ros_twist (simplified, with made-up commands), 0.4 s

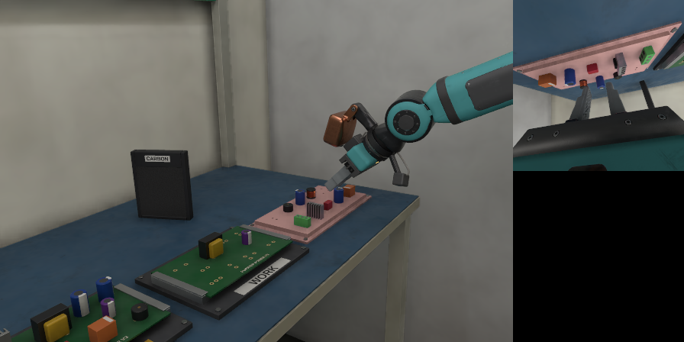R 616 -134 83, 68 -20 -70, 28 96 0, 28. Camera 420 795 391, 36 -89 -28, -93 -37 -4

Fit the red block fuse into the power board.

twist: {linear: {x: -0.002, y: -0.004, z: -0.023}, angular: {x: 0.00, y: 0.00, z: 0.01}}
gripper: {position: 0.028}
